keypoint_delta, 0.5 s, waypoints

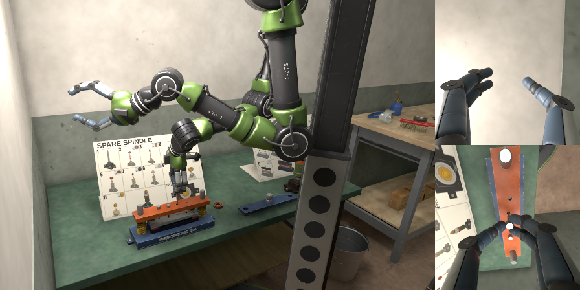R -119 544 946, -1 100 -3, 49 -2 -87, 4, tips 0 -11 145, 12 11 146, -12 10 146. L -341 204 756, -100 -4 -1, -4 100 0, 50, tips 0 35 145, 12 -33 146, -12 -33 147. Base. Camera 1489, 2 37 93, 100 -4 0

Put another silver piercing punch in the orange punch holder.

R500507500501499495497499503t500501499i500499500m500501500 L500500500500505500500496500t500500500i500500500m500499500 B500500500
